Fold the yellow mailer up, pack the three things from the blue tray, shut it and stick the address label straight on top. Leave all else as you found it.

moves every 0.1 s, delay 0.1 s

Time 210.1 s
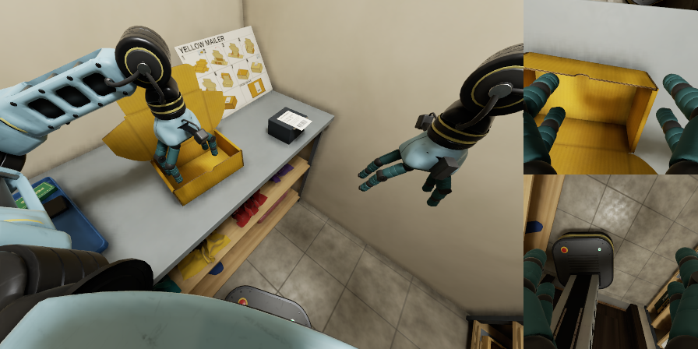C550 R573577302500600499593500464112t518434631i519566631m481566631r481434631e612524236 L459578331500600500433500426093t519555631i519445631m481446631r481555631e390544306 E521550

E635473
E638473
E625475
E599480
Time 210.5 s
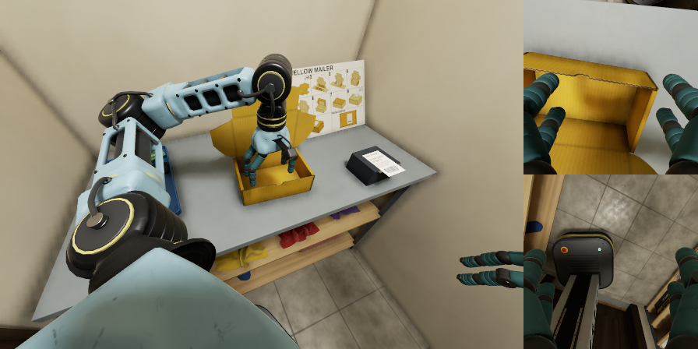C545 R595579257500600499567500425112t518434631i519566631m481566631r481434631e600526180 L507579335500600500406500465093t519555631i519445631m481446631r481555631e435546344 E548545

E562487
hold
hold
hold
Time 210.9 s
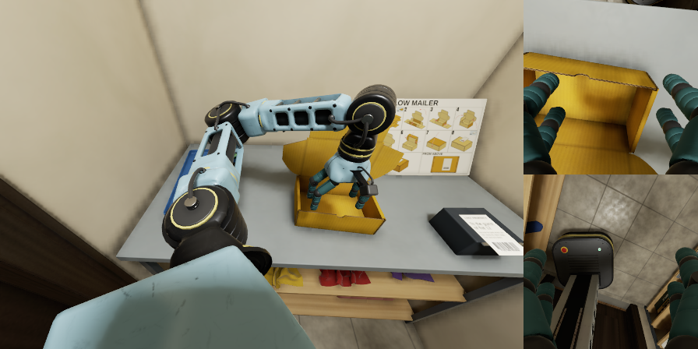C541 R597580221500600499538500407112t518434631i519566631m481566631r481434631e576527148 L541580324500600500400500498093t519555631i519445631m481446631r481555631e475547357 E567541

hold
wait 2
L486498508500494500500t500496500i500504500m500504500r500495500
L472496518499488499500
L453493531498480499500t500499500i500501500m500501500r500499500
